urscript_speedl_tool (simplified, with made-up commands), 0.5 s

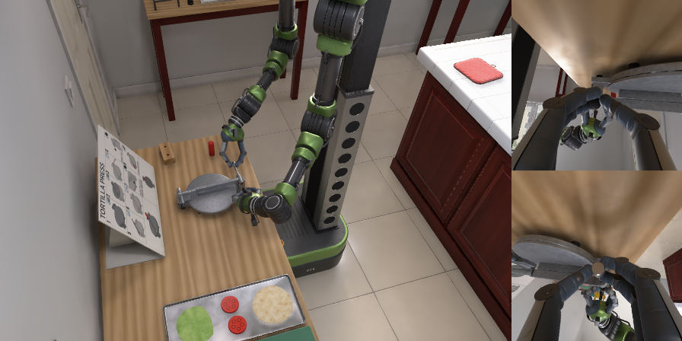R -67 1192 1121, 4 72 -69, 94 20 27, 7, tips 0 -12 146, 12 14 146, -12 11 146. L -19 1191 971, -16 57 81, -98 0 -20, 4, tips 0 12 145, 12 -3 144, -12 -16 146. Base. Camera 2133, 1 74 67, 100 -2 0

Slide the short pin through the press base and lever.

right: speedl(in_tool([-0.015, 0.000, 0.013, 0.00, 0.00, 0.00]), a=5)
right: rq_move(255)
right: set_thumb([0.000, 0.000, 0.000])
right: set_index([0.000, 0.000, 0.000])
right: set_middle([0.000, 0.000, 0.000])
left: speedl(in_tool([0.000, 0.000, 0.000, 0.00, 0.00, 0.00]), a=5)
left: rq_move(255)
left: set_thumb([0.000, 0.000, 0.000])
left: set_index([0.000, 0.000, 0.000])
left: set_middle([0.000, 0.000, 0.000])
set_base([0.000, 0.000, 0.000])
